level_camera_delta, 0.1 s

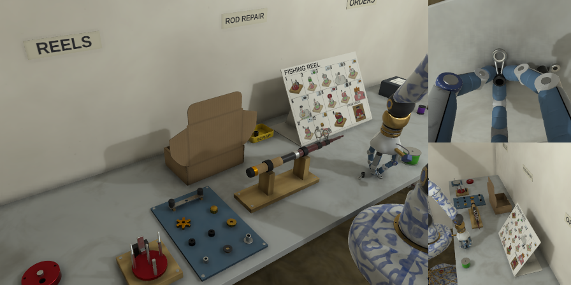R 536 686 977, -3 99 10, -98 -5 20, 10, tips 0 -13 147, 11 6 147, -11 6 146. Base. Camera 703, -1 51 86, 100 1 0

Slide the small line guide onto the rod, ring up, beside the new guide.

R500480500497503503490t500514492i481489488m517491489 B500500500
